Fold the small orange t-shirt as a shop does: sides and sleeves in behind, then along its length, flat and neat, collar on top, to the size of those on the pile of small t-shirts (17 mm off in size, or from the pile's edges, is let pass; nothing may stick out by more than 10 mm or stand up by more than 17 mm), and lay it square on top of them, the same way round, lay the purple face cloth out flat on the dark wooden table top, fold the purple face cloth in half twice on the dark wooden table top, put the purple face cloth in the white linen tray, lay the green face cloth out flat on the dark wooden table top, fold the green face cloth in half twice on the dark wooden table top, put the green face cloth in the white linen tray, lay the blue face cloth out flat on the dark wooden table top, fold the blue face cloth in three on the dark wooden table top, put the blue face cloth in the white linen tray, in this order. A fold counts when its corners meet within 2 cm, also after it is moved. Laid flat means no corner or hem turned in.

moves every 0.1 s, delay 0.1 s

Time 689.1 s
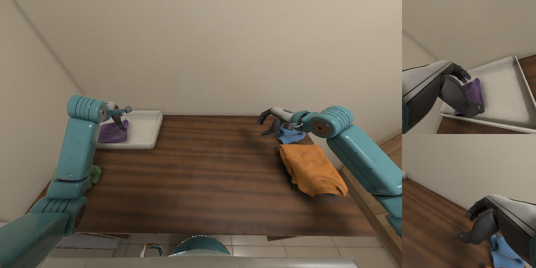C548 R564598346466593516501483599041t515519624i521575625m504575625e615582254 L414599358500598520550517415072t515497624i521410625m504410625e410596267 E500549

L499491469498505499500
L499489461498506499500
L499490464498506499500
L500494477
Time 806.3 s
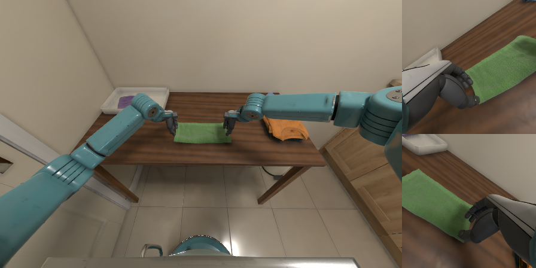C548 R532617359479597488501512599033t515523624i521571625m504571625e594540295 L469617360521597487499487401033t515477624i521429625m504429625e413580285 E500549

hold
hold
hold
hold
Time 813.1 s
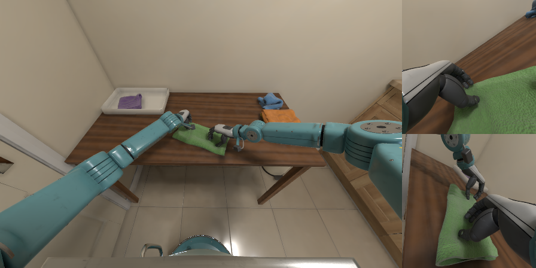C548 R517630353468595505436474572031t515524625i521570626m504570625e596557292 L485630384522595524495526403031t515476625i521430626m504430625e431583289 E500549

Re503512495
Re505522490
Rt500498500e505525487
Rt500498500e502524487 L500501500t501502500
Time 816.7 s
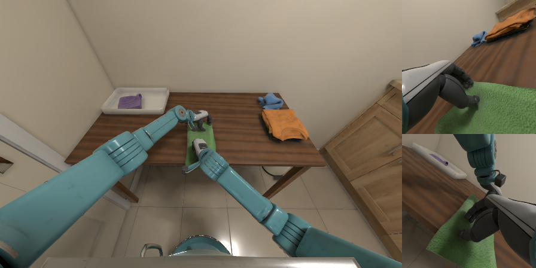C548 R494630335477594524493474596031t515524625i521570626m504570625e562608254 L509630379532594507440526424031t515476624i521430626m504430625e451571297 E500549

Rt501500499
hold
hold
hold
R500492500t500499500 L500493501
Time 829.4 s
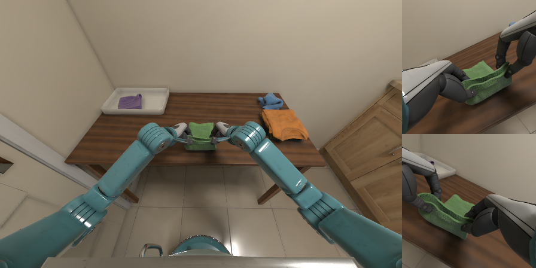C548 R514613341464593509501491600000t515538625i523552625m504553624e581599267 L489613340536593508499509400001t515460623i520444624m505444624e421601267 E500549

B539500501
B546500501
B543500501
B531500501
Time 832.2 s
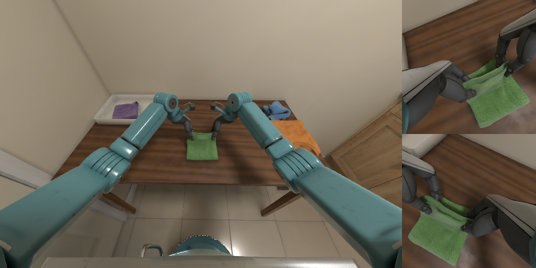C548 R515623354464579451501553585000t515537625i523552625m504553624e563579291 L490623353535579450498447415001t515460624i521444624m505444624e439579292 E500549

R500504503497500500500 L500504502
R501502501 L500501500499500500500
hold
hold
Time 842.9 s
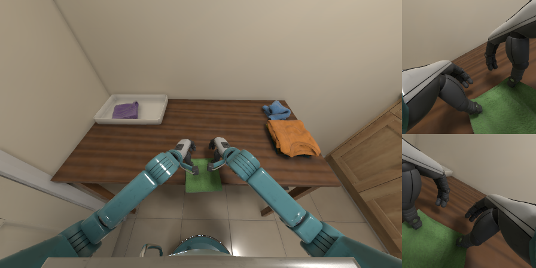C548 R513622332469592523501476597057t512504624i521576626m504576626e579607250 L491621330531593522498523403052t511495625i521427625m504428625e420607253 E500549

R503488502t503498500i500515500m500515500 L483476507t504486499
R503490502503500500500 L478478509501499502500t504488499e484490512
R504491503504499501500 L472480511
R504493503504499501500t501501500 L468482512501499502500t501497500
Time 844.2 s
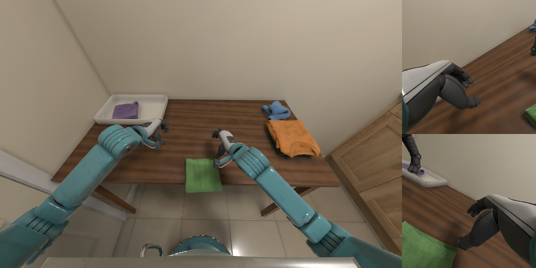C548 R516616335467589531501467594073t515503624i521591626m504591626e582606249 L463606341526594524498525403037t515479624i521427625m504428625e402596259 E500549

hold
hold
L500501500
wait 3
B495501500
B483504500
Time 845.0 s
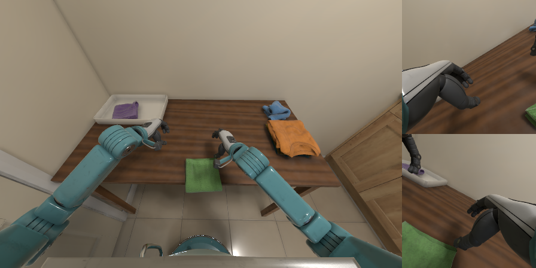C548 R516616335467589531501467594073t515503624i521591626m504591626e582606249 L463606341526594524498525403037t515479624i521427625m504428625e402596258 E500549

B469508500
R499498497501500500500 B457510499
L500499498 B454511499
B459510499
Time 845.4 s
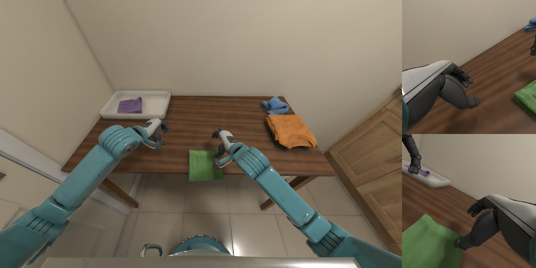C548 R516615336467589532501466594073t515503624i521591626m504591626e582606250 L463606341526594524498525403037t515479624i521427625m504428625e402596259 E500549

B471507500
hold
hold
hold
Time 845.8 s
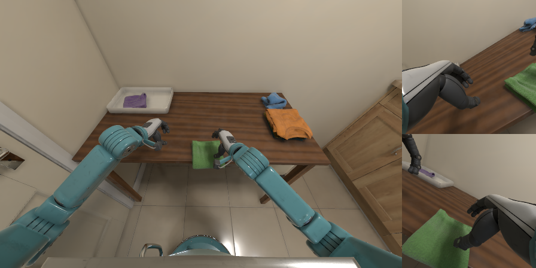C548 R516616336467589532501466594073t515503624i521591626m504591626e582606249 L463606341526593524498526403037t515479624i521427625m504428625e402596259 E500549

hold
hold
hold
hold
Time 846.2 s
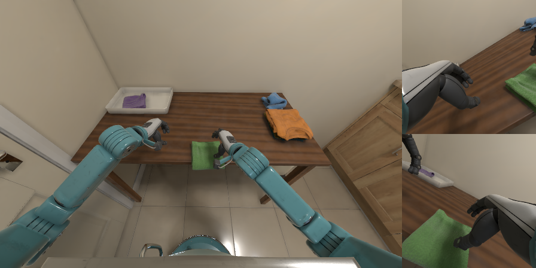C548 R516616336467589532501467594073t515503624i521591626m504591626e582606249 L463606341526594524498525403037t515479624i521427625m504428625e402596258 E500549

hold
hold
Re505497504
Re514491511
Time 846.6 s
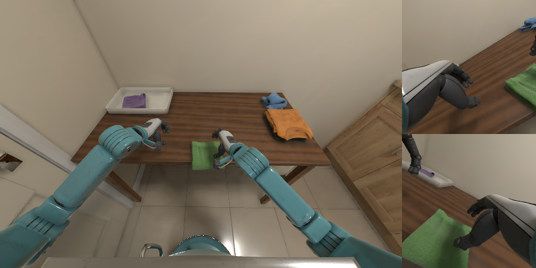C548 R516616335467589532501467594073t515503624i521591626m504591626e583606250 L463606341526594524498525403037t515479624i521427625m504428625e402596258 E500549

Re520486517
Re521484519
R500501497502500500500t500494500i500506500m500505500e517488511
R499502492505500501500t500490500i500509500m500509500
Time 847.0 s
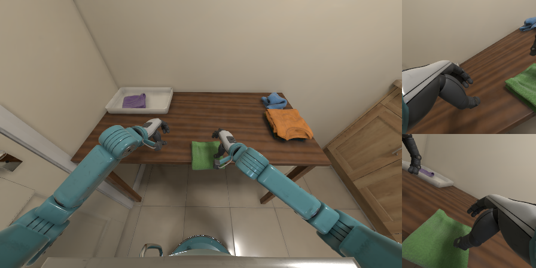C548 R516616335468589533501465594075t515502624i521592626m504592626e591600256 L463606341526594524498525403037t515479624i521427625m504428625e402596258 E500549

R497505484509499501500i500508500
R496508478512499502500t500496500
R496510476515499502500
R496512477516499502500
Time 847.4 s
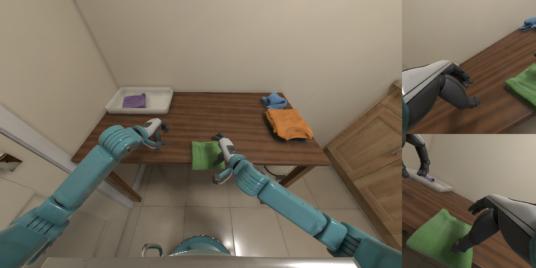C548 R515618328465581547501451587092t515493624i521600626m504600626e592604244 L463606341526594524498525403037t515479624i521427625m504428625e402596258 E500549

R495514478516499502500e495509458
R494515480517499502500e490508458
R494516481517499501500
R494520481516499500500e483506464
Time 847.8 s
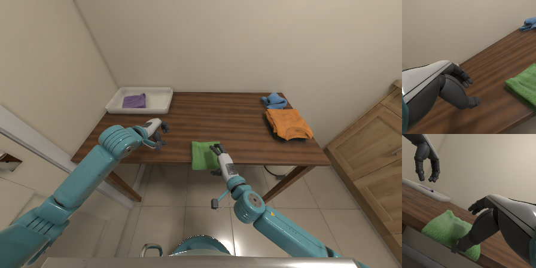C548 R513623321463569562501434575091t515494624i521600626m504600626e589607231 L463606341526594524498525403037t515479624i521427625m504428625e402596258 E500549

R494522484516499501500e488503480
R494523488516498501500e495502498
R494521497514498501500
R496519511512499501500
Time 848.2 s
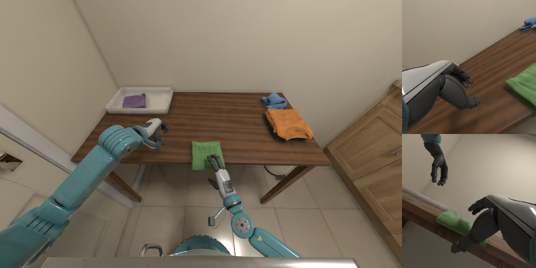C548 R510633315461552576500418557091t515494624i521600626m504600626e584608223 L463606341526594524498525403037t515479624i521427625m504428625e402596259 E500549

R497514522508499501500
R499508527504500500500
R500503525
R500500520500500500500
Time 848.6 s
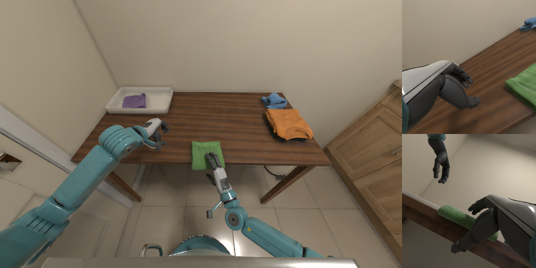C548 R509636324460546580500413550091t515494624i521600626m504600626e582609232 L463606341526594524498525403037t515479624i521427625m504428625e402596258 E500549

R500499514
hold
hold
hold
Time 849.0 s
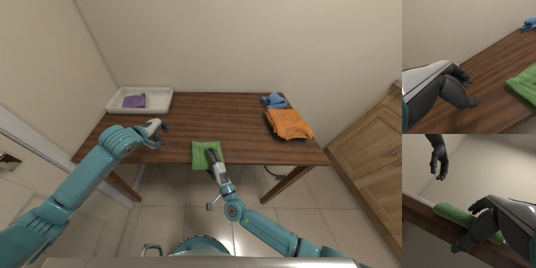C548 R509636329460546579500413550091t515494624i521600626m504600626e580609237 L463606341526594524498525403037t515479624i521427625m504428625e402596258 E500549

R501498499t500501500
R501496499t500506501i500497501m500499500
R501495499t500502500i500498500m500498500
R500495499t500504500i500496500m500496500
R500494498i500498499m500496499
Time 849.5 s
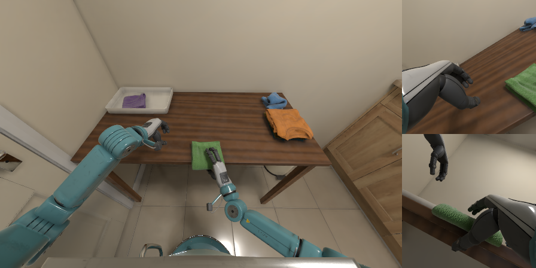C548 R509635328460546579500413550086t515497625i521598626m504599626e581609236 L463606341526594524498525403037t515479624i521427625m504428625e402596258 E500549

R500493498t500505500i500496500m500493500
R500494498i500492500m500495500
R500496498t500505500i500494500m500493501
R500497498t500504500i500491500m500495500
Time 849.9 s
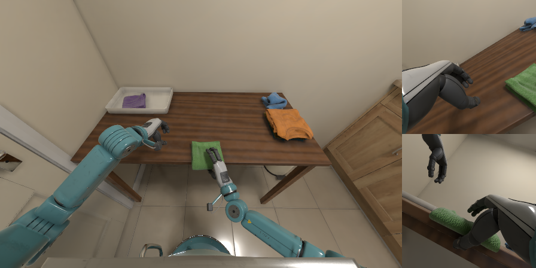C548 R509632328460546579500413550076t515502625i521592626m504592625e582609235 L463606341526594524498525403037t515479624i521427625m504428625e402596258 E500549

R500497498t500505500i500495500m500493500
R500497498t500509500
R500499498t500510500i500495500m500493500
R500500498t500509500i500496500
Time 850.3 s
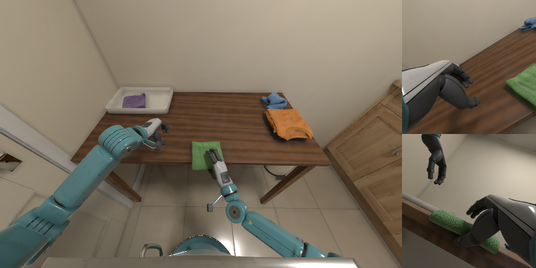C548 R509631327460546579500413550060t515510625i521585626m504584625e582609233 L463606341526594524498525403037t515479624i521427625m504428625e402596258 E500549

R500501498t500503500i500494500m500495500
R500501498t500503500i500495500m500495500
R500501498t500505500i500493500m500492500
R500502498t500509500i500494500m500495500
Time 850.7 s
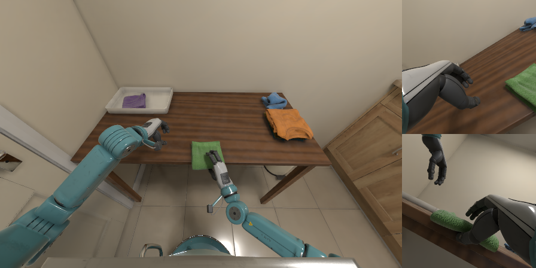C548 R509632326460546579500413550046t515516625i521578626m504577626e582609233 L463606341526594524498525403037t515479624i521427625m504428625e402596258 E500549

R500502498t500506500i500494500m500495500
R500503498t500505500i500493500m500495500
R500503498t500505500i500493500m500492500
R500503497t500505500i500493500m500494500
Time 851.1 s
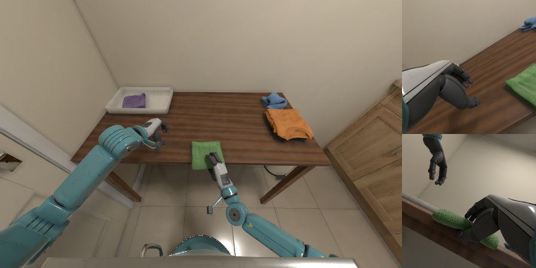C548 R509633325460546579500413550031t516523625i521569626m504570626e582609233 L463606341526594524498525403037t515479624i521427625m504428625e402596258 E500549

R500502497t500508500i500493500m500494500
R500502498i500493500m500494500
R500502499t499506499m500494499
Rt500505499i500495499m500497499
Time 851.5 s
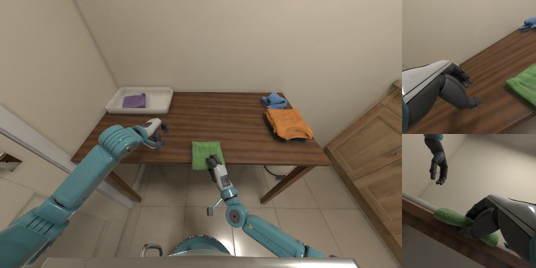C548 R509633324460546580500413550016t516531625i521561626m504563626e583609232 L463606341526594524498525403037t515479624i521427625m504428625e402596258 E500549

Rt501512496i500491497m500495498
Rt501518494i499487495m500493497
Rt501519493i499486495m500493497
Rt501516494
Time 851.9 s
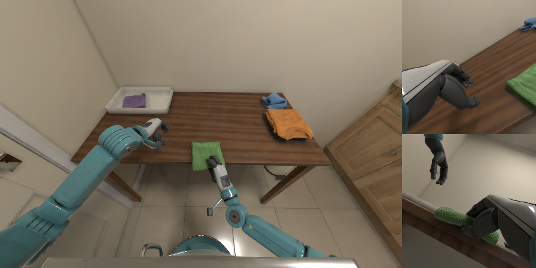C548 R509633324460546580500413550008t516537623i521559626m504561625e583609233 L463606341526594524498525403037t515479624i521427625m504428625e402596258 E500549

hold
Rm500493497
Rt501516494
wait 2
R500495501 L498499501t500495500i500503500m500504500
R499488503499500500500 L495499502
R499480506498500500500 L490498503499499501500i500504500m500504500
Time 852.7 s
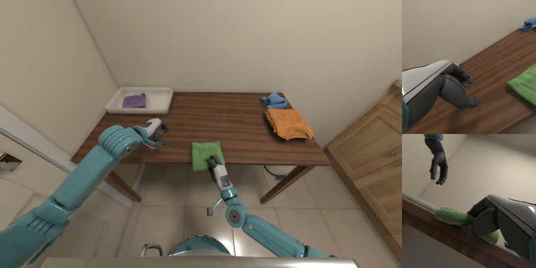C548 R509632324460546579500414550007t516538623i521559626m504560625e583609232 L463606341526594524498525403033t515477624i521429625m504430625e401596258 E500549

R499474509497500500500e495501490 L486497504t500496500i500503500m500504500
R498472510497500500500 L484495505499499502500t500496500i500503500m500504500
R498472511498500500500 L482495505499499503500t500497500i500503500
R498473513498500500500 L480495505498499503500i500501500m500501500
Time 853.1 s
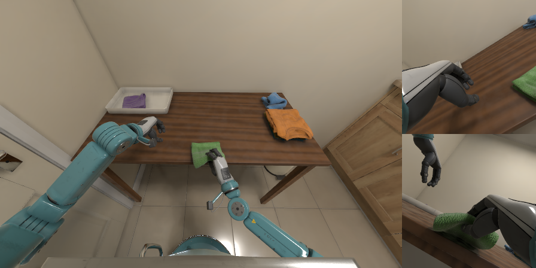C548 R509624327460549578500416554007t516537623i521559626m504560625e581610229 L458605343524594523499524403024t515472624i521432625m504434625e399594259 E500549

R497473514 L477495506498499503500t500492498i500504499m500502499
R496473515498500500500 L477494505499499503500t500499499i500499500m500499500
R496474515 L477494506499499503500t500494499i500503500m500502500
R495475515498500500500 L479494506498500503500t501490497i499507498m500504499
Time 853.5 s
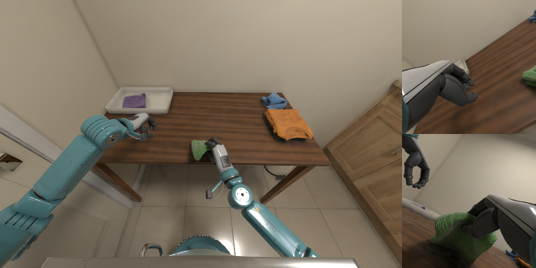C548 R507611334460551576500417556006t516537623i521559626m504559625e576611232 L448602345519596522499522402018t515468623i521435625m504435625e394589260 E500549

R494475515 L480494506498500503500t502485495i499510497m500506498
R493476515498500500500 L481494506499499503500t499507502i500498501m500498501
R493476515498500500500 L482494506499499503500
R493476516498500500500 L483494506
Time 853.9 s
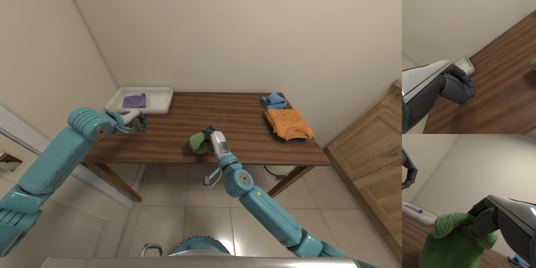C548 R505601340460553575501419558006t516537623i521558626m504559625e577609243 L439600348515597520499520402009t516463622i521439624m504438624e390586261 E500549

R491477516498500500500 L483494506499500503500t500505501
R490477516i499486495e497491531 L483494506499499503500
R490478515499500500500e496491530 L484494506499499503500
R492482513499500500500e495492524 L488495504499500502500
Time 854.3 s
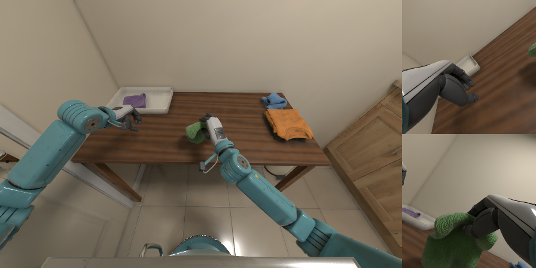C548 R501591347460555573500420560006t515537623i521558626m504559625e576606256 L432598350511598518499518402020t515471624i521436625m504435625e388582262 E500549

R494487509e495494516 L492497503499500502500
R497492505499500500500e497496508 L495499502
Re498499503
hold
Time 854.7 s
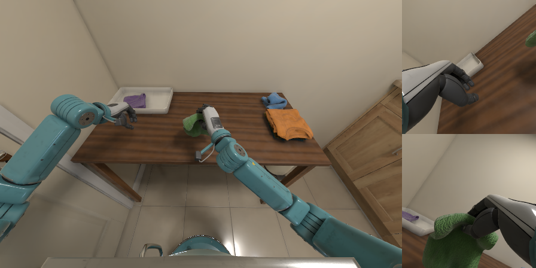C548 R499587350460556572500421561006t515537623i521558626m504559625e575604260 L429596352509598517499517401020t515471624i521436625m504435625e387581263 E500549

hold
R500500500
hold
hold
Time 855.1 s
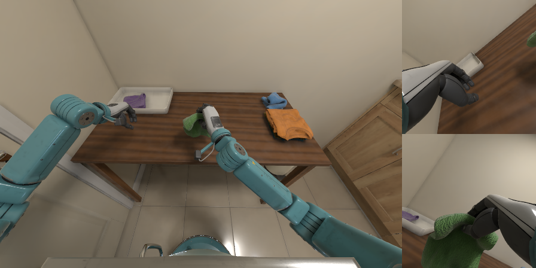C548 R499586350460556572501421562006t515537623i521558626m504559625e574604260 L429596352509598517499517401020t515471624i521436625m504435625e387581263 E500549

R500501501 L500499500
hold
R500500501
hold
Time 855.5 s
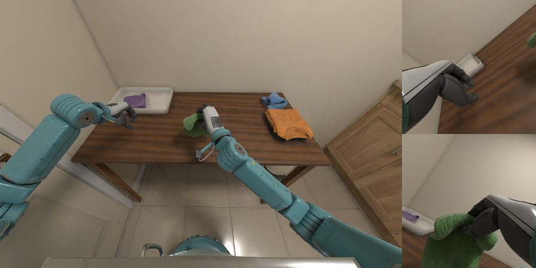C548 R499587350460556572501421562006t515537623i521558626m504559625e574604260 L429596352509598517499517401020t515471624i521436625m504435625e387581263 E500549

hold
hold
hold
hold
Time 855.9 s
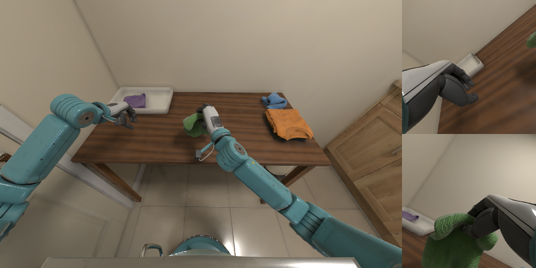C548 R499587351460556572501421562006t515537623i521558626m504559625e574604260 L429596352509598517499517401020t515471624i521436625m504435625e387581263 E500549

hold
hold
R496499504 L497502504500497500500t500497500i500501500m500502500
R492498508 L493504509500494501500t500494500i500504500m500505500
